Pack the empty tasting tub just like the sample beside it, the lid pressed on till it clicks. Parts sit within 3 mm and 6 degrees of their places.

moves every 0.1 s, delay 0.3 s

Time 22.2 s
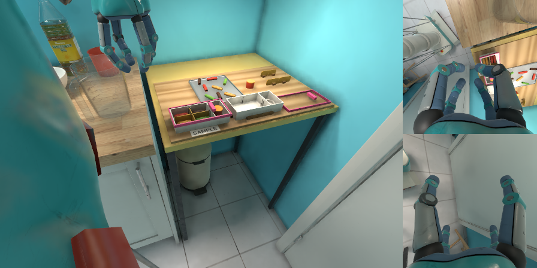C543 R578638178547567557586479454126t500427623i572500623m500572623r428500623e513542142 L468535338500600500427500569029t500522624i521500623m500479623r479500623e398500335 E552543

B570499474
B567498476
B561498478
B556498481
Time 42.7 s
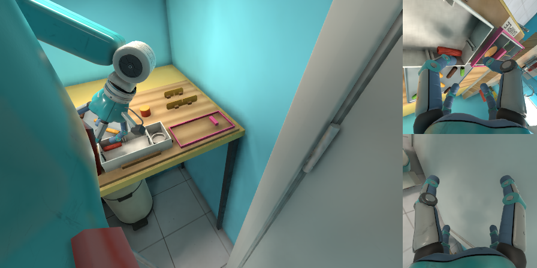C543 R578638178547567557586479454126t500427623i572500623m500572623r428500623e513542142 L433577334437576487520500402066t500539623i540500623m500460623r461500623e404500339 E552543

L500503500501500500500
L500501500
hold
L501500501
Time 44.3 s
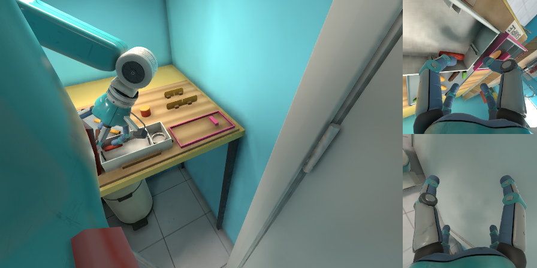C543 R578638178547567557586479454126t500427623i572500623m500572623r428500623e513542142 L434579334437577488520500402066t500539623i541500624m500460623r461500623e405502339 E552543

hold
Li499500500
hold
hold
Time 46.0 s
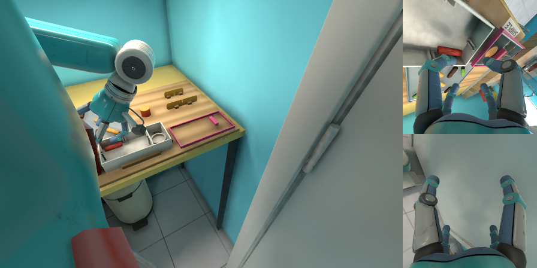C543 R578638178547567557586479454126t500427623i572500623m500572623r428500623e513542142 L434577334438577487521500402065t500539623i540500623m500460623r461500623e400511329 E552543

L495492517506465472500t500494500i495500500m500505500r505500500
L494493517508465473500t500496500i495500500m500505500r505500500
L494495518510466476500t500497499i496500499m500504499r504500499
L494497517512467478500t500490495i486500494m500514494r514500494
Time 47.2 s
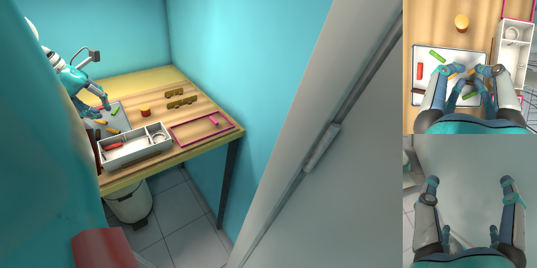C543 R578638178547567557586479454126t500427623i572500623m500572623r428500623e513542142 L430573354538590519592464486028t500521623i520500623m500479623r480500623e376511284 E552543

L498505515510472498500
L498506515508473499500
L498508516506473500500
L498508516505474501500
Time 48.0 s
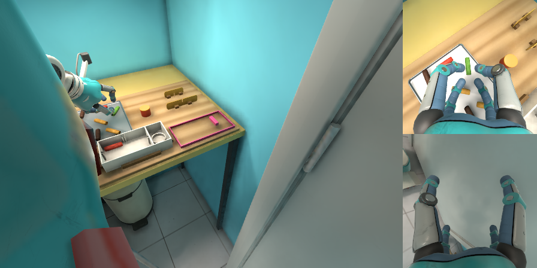C543 R578638178547567557586479454126t500427623i572500623m500572623r428500623e513542142 L427579368508577563576455546028t500521623i521500623m500479623r479500623e404537265 E552543

L499503504
L500502502
hold
hold
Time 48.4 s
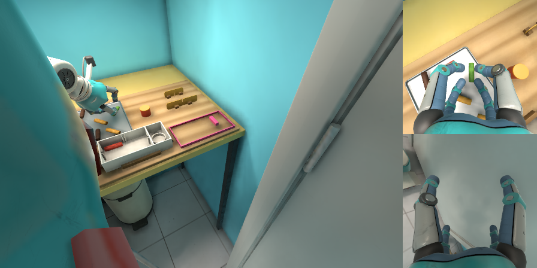C543 R578638178547567557586479454126t500427623i572500623m500572623r428500623e513542142 L426582372503577564574455550028t500521623i521500623m500479623r479500623e410540267 E552543

hold
L502505499501499500500
L503511499501498499500
L503511499
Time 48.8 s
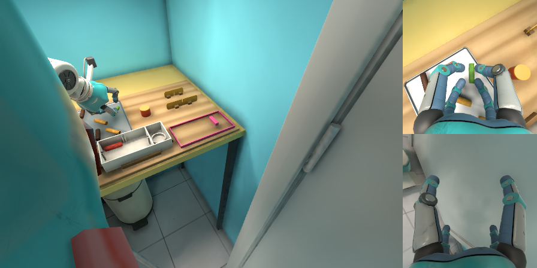C543 R578638178547567557586479454126t500427623i572500623m500572623r428500623e513542142 L426582372503577564574455550028t500521623i521500623m500479623r479500623e410540268 E552543

L501508500
L500504500
L500502500
Lt500496500i495500500m500503500r503500500
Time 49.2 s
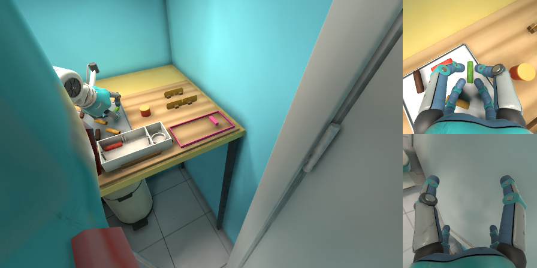C543 R578638178547567557586479454126t500427623i572500623m500572623r428500623e513542142 L427586372503576565573454551028t500521623i521500623m500479623r479500623e413541267 E552543

Lt500495500m500504501r504500501
Lt500495500i494500500
Lt500499500i498500499m500501500r501500500
Lt500497498i494500497m500505497r505500497
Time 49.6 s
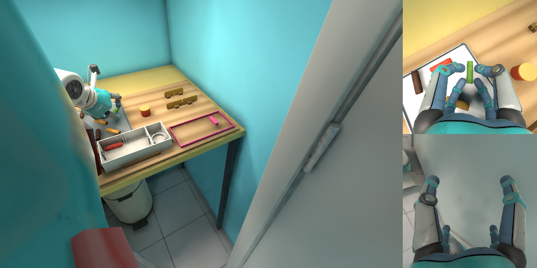C543 R578638178547567557586479454126t500427623i572500623m500572623r428500623e513542142 L427587372503576565573454551024t500519623i520500623m500481622r481500623e413542267 E552543

Lt500497497i493500496m500506496r507500496
Lt500497498
Li497500498
Li499500500r505500498
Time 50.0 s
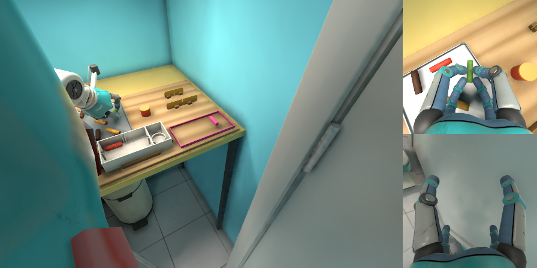C543 R578638178547567557586479454126t500427623i572500623m500572623r428500623e513542142 L427587372503576565573454551018t500515622i514500622m500484622r483500622e413542267 E552543

hold
hold
hold
hold
hold
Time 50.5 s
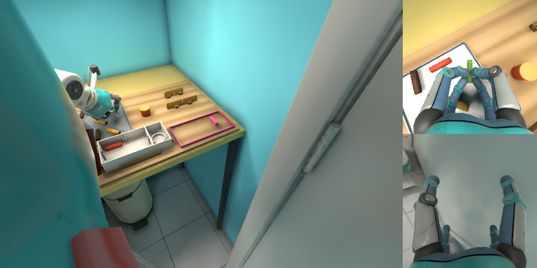C543 R578638178547567557586479454126t500427623i572500623m500572623r428500623e513542142 L427588372503576565573454551015t500513621i510500620m500485621r484500622e413542267 E552543

L500493500
L500488500e494497501
L499490500e494497501
L500496500
hold
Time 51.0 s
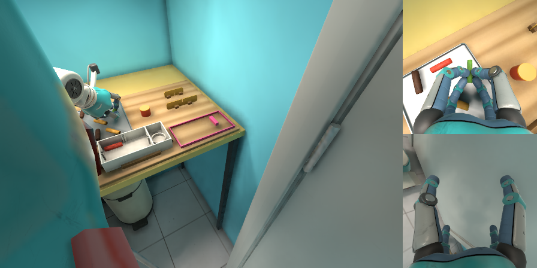C543 R578638178547567557586479454126t500427623i572500623m500572623r428500623e513542142 L427586372503576565573454551015t500513621i510500620m500485621r484500622e413542267 E552543

hold
hold
Le513506498
L499498500e529511496
Le538512496
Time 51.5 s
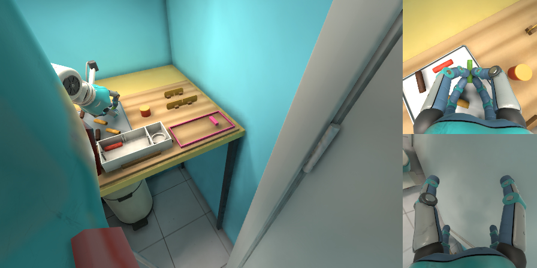C543 R578638178547567557586479454126t500427623i572500623m500572623r428500623e513542142 L427585372503576565573454551015t500513621i510500620m500485621r484500622e412541267 E552543

L500499500e539510499
Le539509501
Le539508503
Le532505503
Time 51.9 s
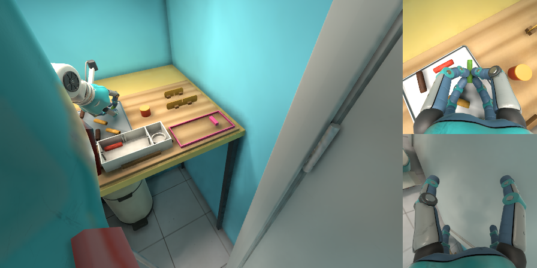C543 R578638178547567557586479454126t500427623i572500623m500572623r428500623e513542142 L427584372503576565573454551015t500513621i510500620m500485621r484500622e421545266 E552543

hold
hold
hold
hold
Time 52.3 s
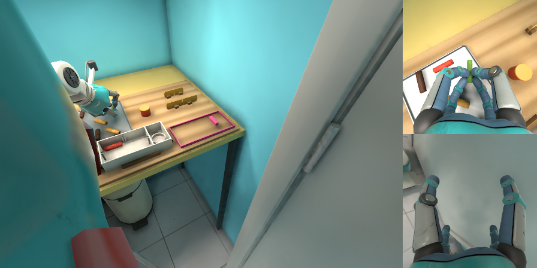C543 R578638178547567557586479454126t500427623i572500623m500572623r428500623e513542142 L427584372504576565573454550015t500513621i510500620m500485621r484500622e437548267 E552543

L500499500
L501497498500505501500
L502494495500515501500
L504491492500528501500
L506490489499541501500
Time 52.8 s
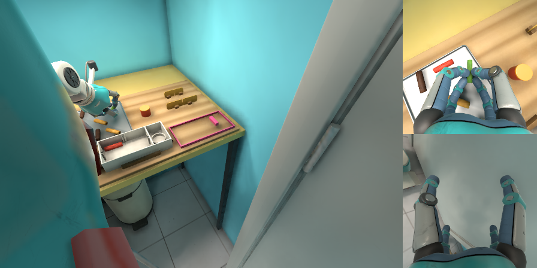C543 R578638178547567557586479454126t500427623i572500623m500572623r428500623e513542142 L427585372503576565573454551015t500513621i510500620m500485621r484500622e438548267 E552543

L508490487498548502500
L510490487498551504500
L511491487499552505500e452478530
L511492487499553506500e463479536
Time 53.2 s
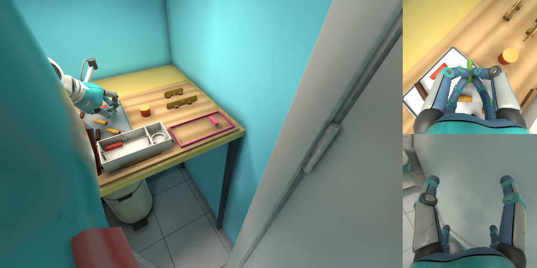C543 R578638178547567557586479454126t500427623i572500623m500572623r428500623e513542142 L430582369526577558587456520015t500513621i510500620m500485621r484500622e421544266 E552543

L511492487500552506500
L512493487502552507500
L512494487504552508500
L513494487506553508500
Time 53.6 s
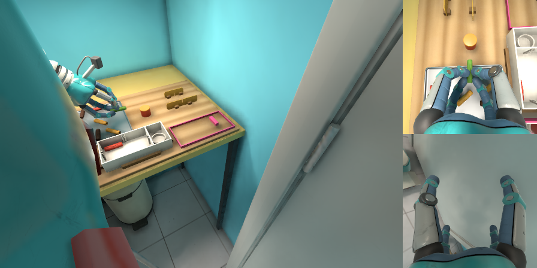C543 R578638178547567557586479454126t500427623i572500623m500572623r428500623e513542142 L434579362553581524580461454015t500513621i510500620m500485621r484500622e400535278 E552543

L513495486507552507500
L513496485509551506500
L513497485511551504500
L513497485512551502500
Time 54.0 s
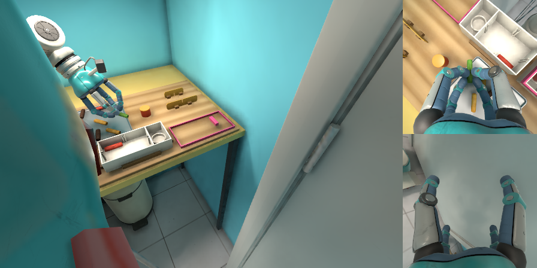C543 R578638178547567557586479454126t500427623i572500623m500572623r428500623e513542142 L439576355549586487527471408015t500513621i510500620m500485621r484500622e392527294 E552543

L512498484513550500500
L512498484514550497500
L512499484513549494500e495492505
L511500484512549491500e495493503
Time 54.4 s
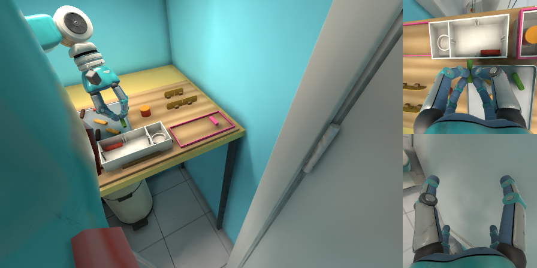C543 R578638178547567557586479454126t500427623i572500623m500572623r428500623e513542142 L444576349526592471457484411015t500513621i510500620m500485621r484500622e390521304 E552543

L511500484511549489500
L511500484509548486500
L511501485506548484500
L510503485503547482500
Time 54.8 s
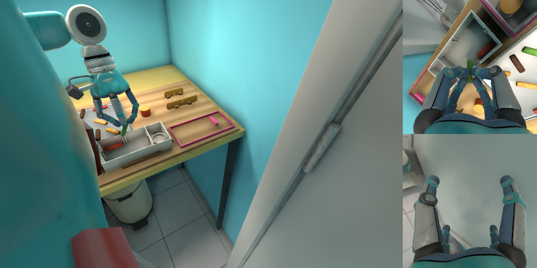C543 R578638178547567557586479454126t500427623i572500623m500572623r428500623e513542142 L448575342514596475407504462015t500513621i510500620m500485621r484500622e388517307 E552543

L510504486501536485500
L509504488501518492500
L508504490
L506503492500501500500
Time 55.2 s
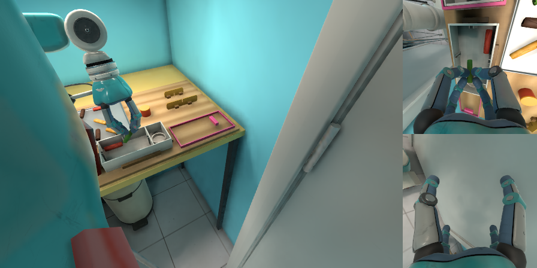C543 R578638178547567557586479454126t500427623i572500623m500572623r428500623e513542142 L453576335518594473409527532015t500513621i510500620m500485621r484500622e385513309 E552543

L503502495
L502502498
hold
hold
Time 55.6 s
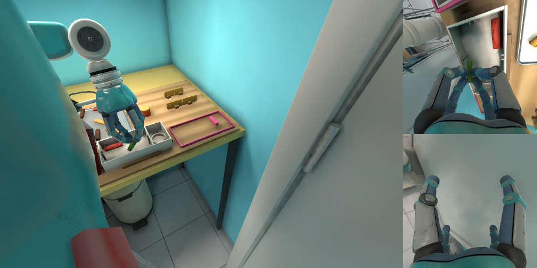C543 R578638178547567557586479454126t500427623i572500623m500572623r428500623e513542142 L457578331520593470418533546015t500513621i510500620m500485621r484500622e386514309 E552543

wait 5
L499504498501499500500
L499508497501498500500
L500508498
L500505500
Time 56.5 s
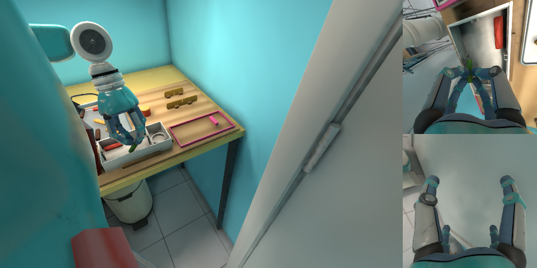C543 R578638178547567557586479454126t500427623i572500623m500572623r428500623e513542142 L457579330520593470418533546015t500513621i510500620m500485621r484500622e386514309 E552543

L500503501
hold
Lt500502501i503500501m500502500r502500499
L500499500t500506502i508500502m500497501r498500500
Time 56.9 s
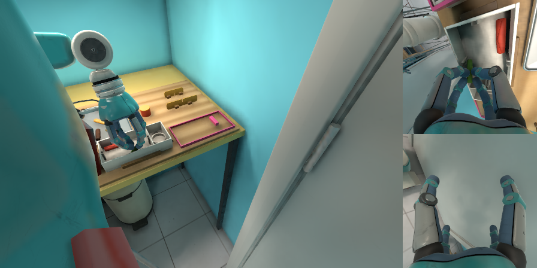C543 R578638178547567557586479454126t500427623i572500623m500572623r428500623e513542142 L457582330521593471417533545015t500513621i510500620m500485621r484500622e387516307 E552543

Lt500508502i511500503m500495501r495500501
Lm500494501r495500501
Lm500495501r495500501
Lm500495502r498500501
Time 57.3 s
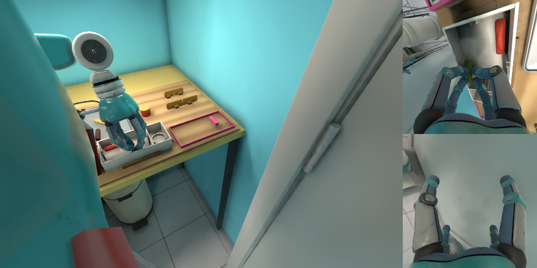C543 R578638178547567557586479454126t500427623i572500623m500572623r428500623e513542142 L457583330521593471417533545017t500515622i512500621m500484622r484500622e387516307 E552543

L500499501
L499499501i502500500
hold
Li501500500
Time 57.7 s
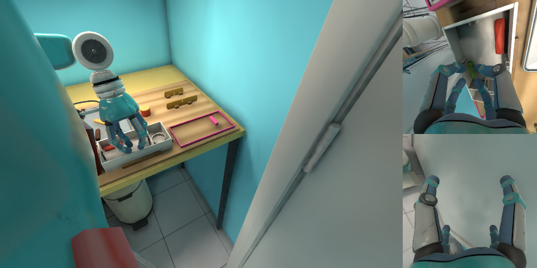C543 R578638178547567557586479454126t500427623i572500623m500572623r428500623e513542142 L457583330521593471417533545028t500521623i520500623m500479623r479500623e387516307 E552543

hold
Lm500501500
hold
hold
L500497500m500501499
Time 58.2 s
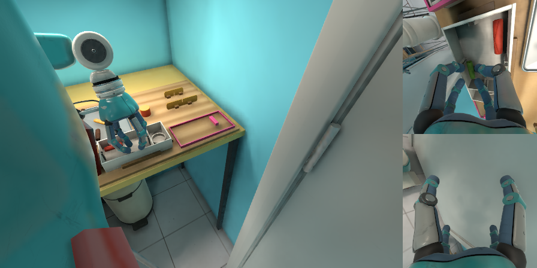C543 R578638178547567557586479454126t500427623i572500623m500572623r428500623e513542142 L457583330521593471417533545031t500521623i521500623m500477624r479500623e387516307 E552543

L500494500501501500500t500505500i504500500m500497499r496500500e499500498
L502491499508503499500t500513500i513500500m500488499r488500499e496498494
L504490499515507498500t500518500i518500500m500483500r482500500e492496490
L506490498521511495500
L507490498525515493500
L507491498526518492500
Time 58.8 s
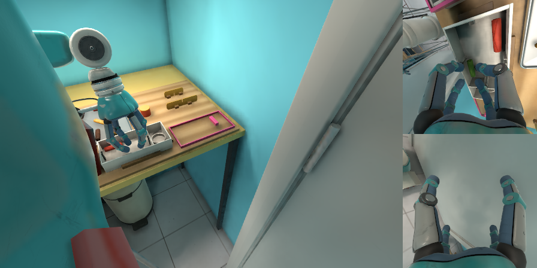C543 R578638178547567557586479454126t500427623i572500623m500572623r428500623e513542142 L457581330521595475418531548038t500526623i525500623m500474623r475500623e386515306 E552543

L508493498524519491500
L508495499519520490500
L508496500516520490500
L508498501512520492500
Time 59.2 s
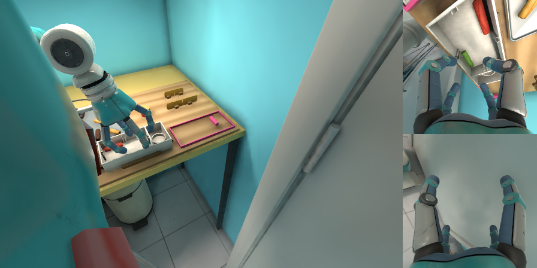C543 R578638178547567557586479454126t500427623i572500623m500572623r428500623e513542142 L460577330527596503433517572065t500540623i539500623m500461623r461500623e381512300 E552543

L507500501509520493500
L507501501506518495500
L506503501504514497500
L506503501502508498500e503498510
